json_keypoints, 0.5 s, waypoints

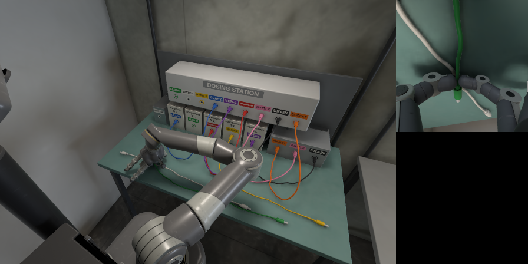R 411 372 828, 10 32 -94, -92 39 4, 2, tips 0 -20 155, 30 124 157, 0 5 160, -30 124 157. Base. Camera -73 -213 1648, 65 40 -65, 50 -86 -2
{"arm": {"points": [399.6, 333.1, 940.6, 421.2, 367.7, 827.2, 401.0, 376.1, 828.1], "thumb": [0.0, -20.4, 155.5], "index": [30.3, 124.3, 157.4], "middle": [0.0, 4.8, 159.9], "ring": [-30.3, 124.1, 157.3]}, "base": [0.0, 0.0, 0.000]}

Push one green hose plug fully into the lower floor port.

{"arm": {"points": [399.1, 332.2, 937.2, 419.2, 367.0, 823.6, 400.8, 374.8, 824.5], "thumb": [0.0, 1.1, 145.0], "index": [30.3, 115.3, 163.9], "middle": [0.0, -26.4, 134.4], "ring": [-30.3, 114.9, 164.7]}, "base": [0.2, 0.0, 0.000]}
